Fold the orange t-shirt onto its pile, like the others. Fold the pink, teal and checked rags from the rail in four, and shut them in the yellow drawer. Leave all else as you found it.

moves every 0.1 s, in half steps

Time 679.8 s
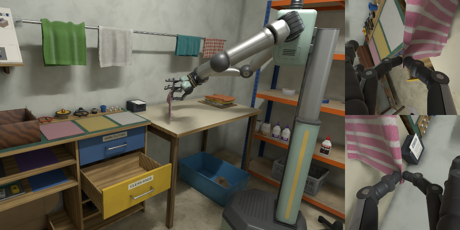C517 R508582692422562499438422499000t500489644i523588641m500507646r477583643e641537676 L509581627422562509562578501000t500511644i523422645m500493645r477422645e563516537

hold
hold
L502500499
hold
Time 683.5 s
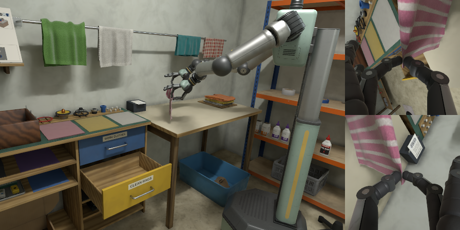C517 R508572692428570499430428499000t500489644i523588641m500507646r477584642e636532677 L509581627428569509569572501000t500511644i523422645m500493645r477422645e565520536

R504514498 L503508501
R504522500 L503512501
R506524499 L504514500
R509528500 L504514500
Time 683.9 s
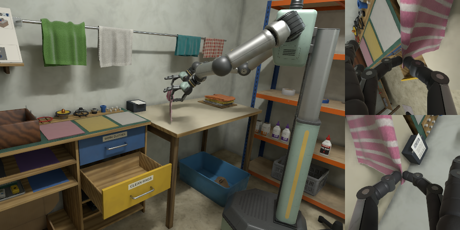C517 R508577692428570499430428499000t500489644i523588641m500507646r477584642e637533677 L509584627428569509569572501000t500511644i523422645m500493645r477422645e565520537

R511524499 L506514499
R515522500498500501500 L508512498
R522522501 L511510499
R527518501 L513508499
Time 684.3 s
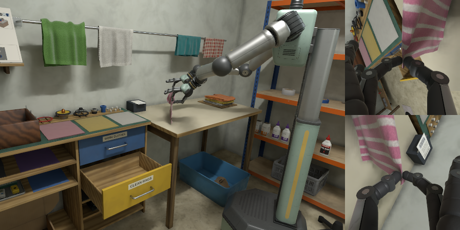C517 R511583692428570499430428499000t500489644i523588641m500507646r477584642e640535677 L510587627428569509569572501000t500511644i523422645m500493645r477422645e566520538

R527518501 L513508499e499498507
R518520501 L508506498e498496510
R506520499 L503502501
R495522498 L497502499
